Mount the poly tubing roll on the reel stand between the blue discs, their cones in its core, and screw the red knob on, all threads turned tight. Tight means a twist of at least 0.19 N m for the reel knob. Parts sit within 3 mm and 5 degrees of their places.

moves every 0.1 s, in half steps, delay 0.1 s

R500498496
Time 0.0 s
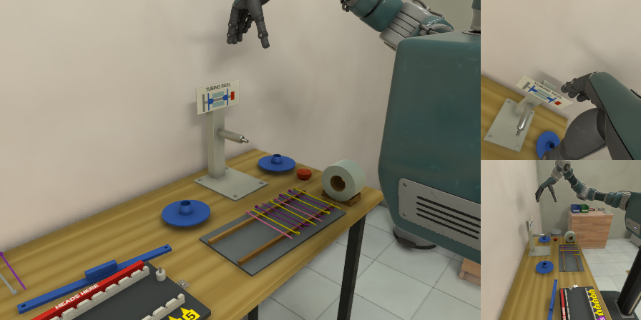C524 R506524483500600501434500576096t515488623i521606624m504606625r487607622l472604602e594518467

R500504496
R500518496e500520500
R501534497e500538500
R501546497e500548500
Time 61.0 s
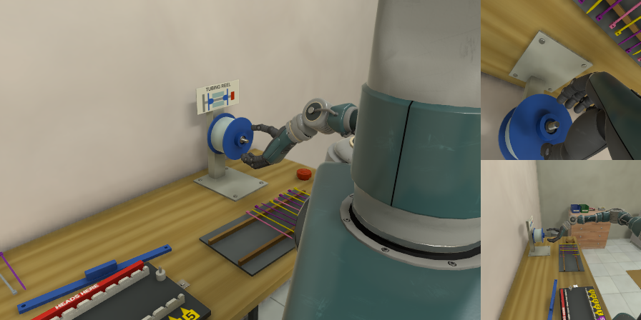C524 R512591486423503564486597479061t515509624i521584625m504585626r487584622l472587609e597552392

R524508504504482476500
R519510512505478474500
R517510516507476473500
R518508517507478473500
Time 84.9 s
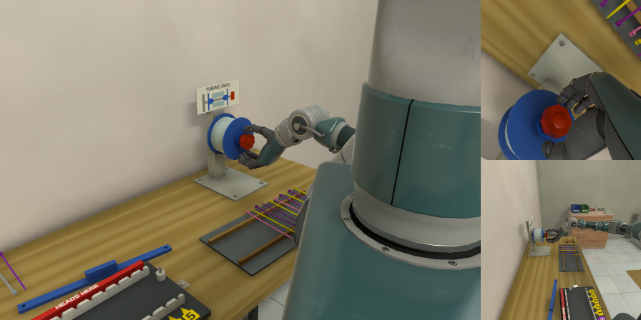C524 R507590487427500568504600505056t515511624i521582626m504583625r487582622l472584609e593573391

Rt500503500i500497500m500497500r500497500l500498500
Rt500508500i500492500m500492500r500491500l500492500
Rt500512500i500488500m500488500r500488500l500488500
Rt500511500i500488500m500488500r500488500l500489500
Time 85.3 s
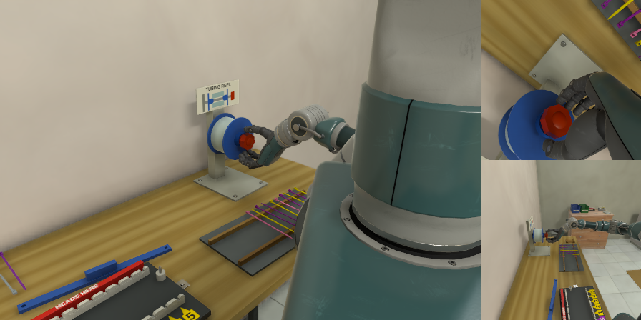C524 R507590488427500569504600504043t515518624i521575626m504575625r487575622l472577609e593573391

Rt500501500i500498500m500500499r500496500l501495500
Rt501513497i500493498m500499499
Rt503528492i499486496m500496498
Rt504534489i499481495m500492498
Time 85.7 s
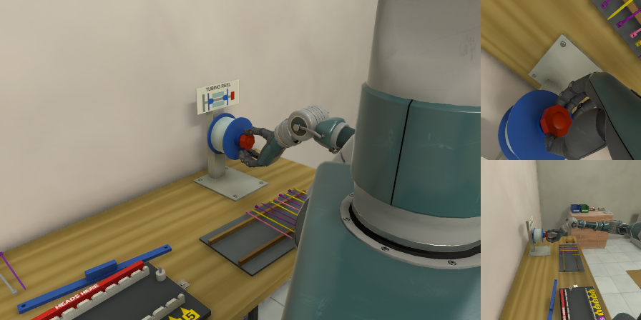C524 R507590488427500569504600504038t515522624i521574625m504574625r487571622l473572609e593573391

R501500497495502503500i499481495m501491497
R502502499471502525500t503534488i499477494m501488497r500496500l500496500e490514503
R502502499445500552500
R502504499433500564500i499477494e472540508
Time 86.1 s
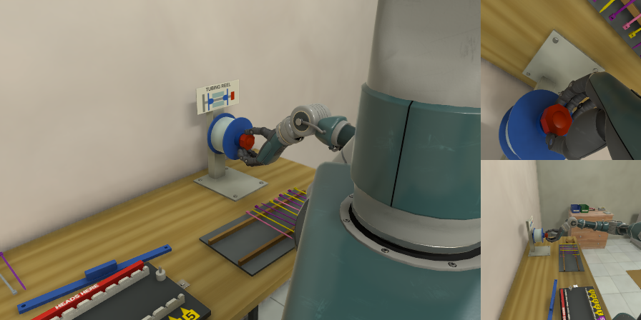C524 R507590488428500569484597483036t514522624i521573625m504573625r487568622l473569609e591576391

R500502500430500566500t505535487
R499502498430500566500e460544510
R499502498432500565500
R499502498446500554500t509535487
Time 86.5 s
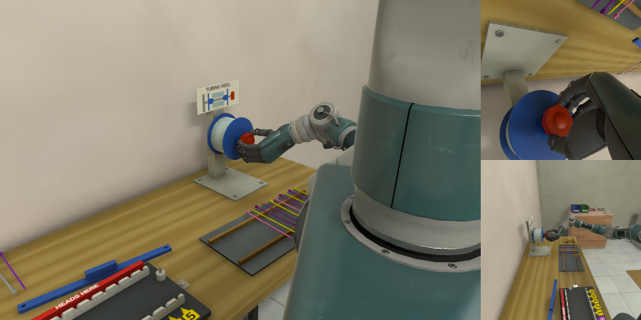C524 R507590488428501569445559441035t510523624i522572625m504573625r487567622l473568609e584584393

R500500496459500541500
R500500496469500530500t513534488i498479494
R498500497475500524500e477518505
R500500496485500514500t515533488
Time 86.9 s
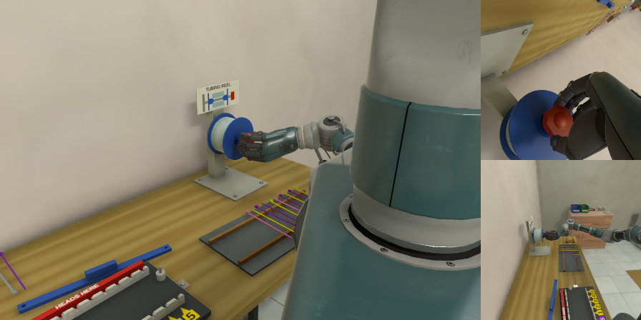C524 R507591488427500569434528430034t507523623i523572625m504573625r487567622l473568609e579588394

Rt517532489i497480494
Rt518531490i497481495m500490497
Rt519530490i497482495
Rt515523494i498486497m500493498
Rt505508499i499495499m500498499
Rt499500500i500501500m500501500r500501500l500501500
Rt500499500i500501500m500502500r500502500l500502500
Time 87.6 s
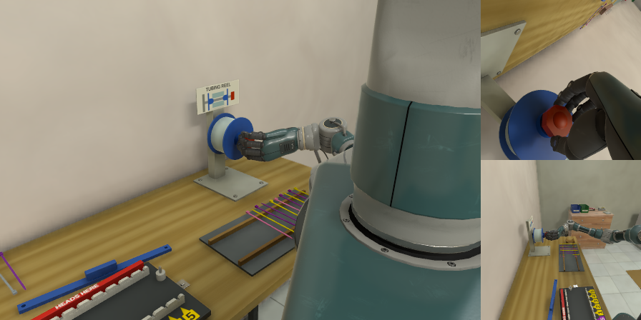C524 R507591488427500569434526430036t507522624i523572626m504573625r487567622l473568609e579589394

Rt501499500i500502500m500502500r500503500l500503500
R499498498t501498500i500502500m500503500r500503500l500503500
Rt503494500i500505500m500505500r500507500l500507500
Rt506488500i499510500m500510500r500512500l500513500
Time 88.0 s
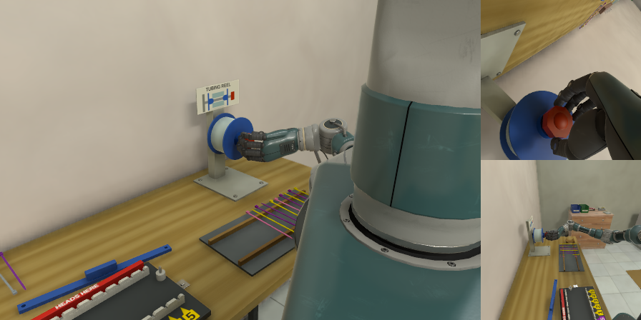C524 R507591488427500569434525430041t506520624i523575626m504576625r487570622l473571609e579589394

Rt507491500i499508500m500508500r500512500l500510500
Rt506496501i499504500m500503500l500507500
Ri499500500l500503500
hold
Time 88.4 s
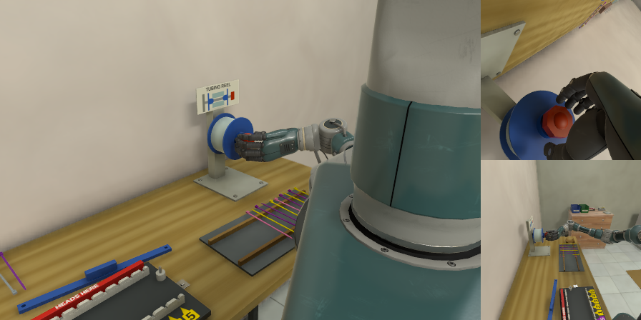C524 R507591488427500569434525430058t513510624i522583626m504583625r487583622l473583610e579589394

Rt501498500i499502500m500502500r500503500l500504500
R503498493t501492500i500508500m500508500r500508500l500508499
R509498488t501489500i500512500m500512500r500511500l500510497
R516498483m500509500
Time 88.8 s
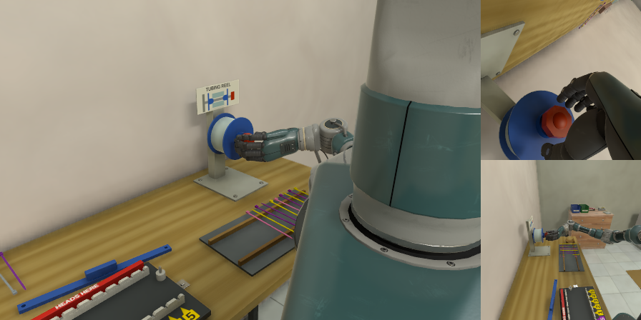C524 R508591487427500569434525430070t515504625i521590626m504590625r487590622l472591608e580589393

R520496479
R527490472
R533486466
R537480461e525508468
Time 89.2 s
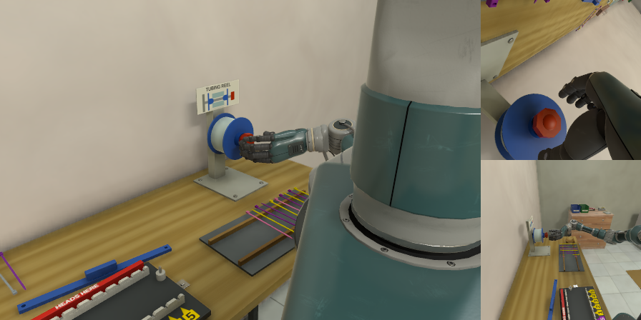C524 R514589481427500569434525430080t515500625i521594626m504594625r487594622l473593608e585590387

R539476460e524508469
R533478466
R525484476
R512492486
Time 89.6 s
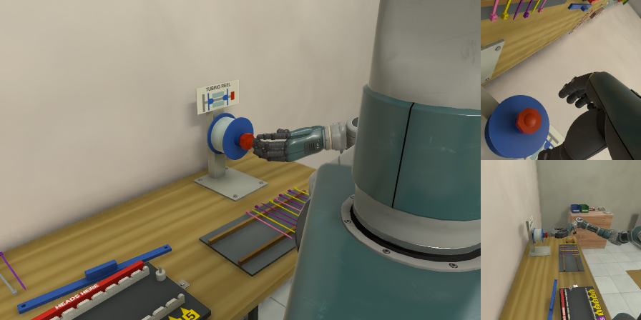C524 R522585474428500569433525430080t515500625i521594626m504594625r487594622l473593608e590591381

hold
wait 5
R496498498
hold
hold
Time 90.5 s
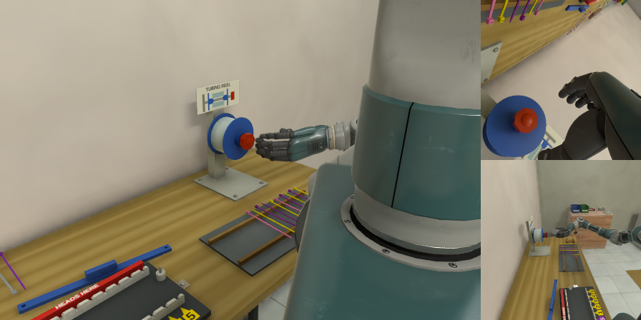C524 R522584474427500569434525430080t515500625i521594626m504594625r487594622l473593608e591591381

R499498498
hold
hold
hold
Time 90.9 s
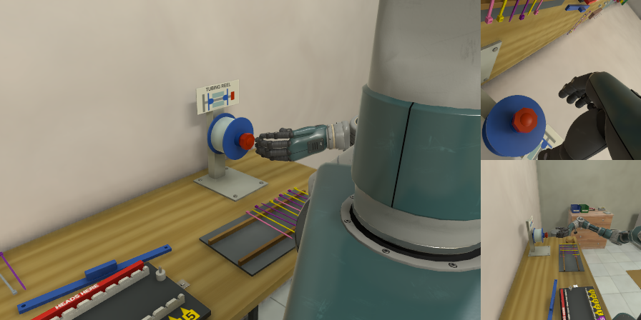C524 R522584474427500569434525430080t515500625i521594626m504594625r487594622l473593608e591591381

hold
hold
hold
hold
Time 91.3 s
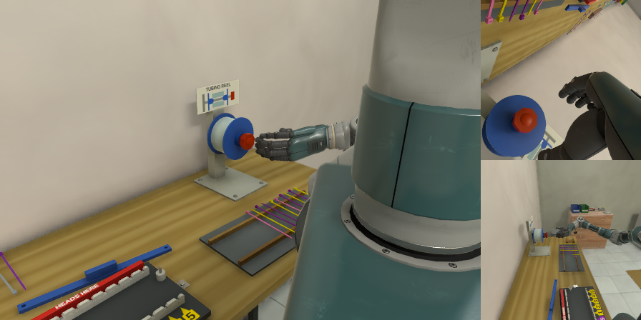C524 R522584474427500569434525430080t515500625i521594626m504594625r487594622l473593608e591591381

done
